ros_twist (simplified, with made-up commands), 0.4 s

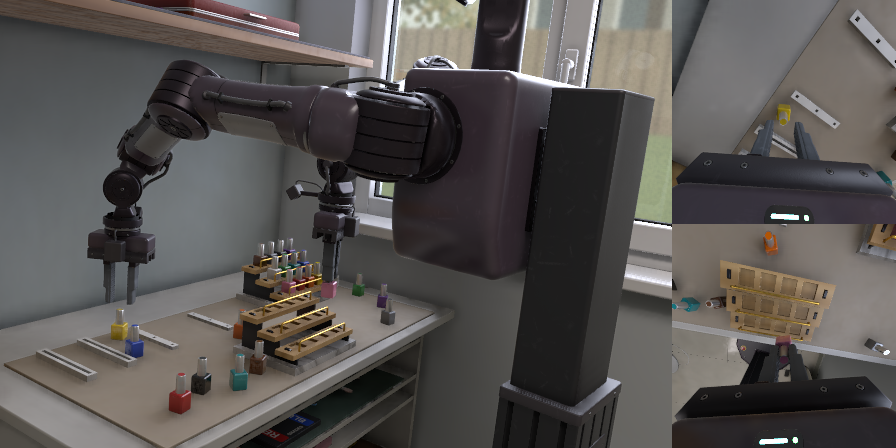R 357 -21 165, 0 0 -100, 41 -91 0, 13. L 635 250 90, 0 0 -100, -78 -63 0, 29. Base. Camera -401 857 470, 64 -75 -18, -74 -66 9

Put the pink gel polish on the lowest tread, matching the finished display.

right_twist: {linear: {x: -0.019, y: 0.164, z: -0.006}, angular: {x: 0.00, y: 0.01, z: -0.54}}
right_gripper: {position: 0.009}
left_twist: {linear: {x: 0.000, y: 0.002, z: 0.000}, angular: {x: 0.00, y: 0.00, z: 0.00}}
left_gripper: {position: 0.029}
cmd_vel: {linear: {x: 0.000, y: 0.000}, angular: {z: 0.000}}
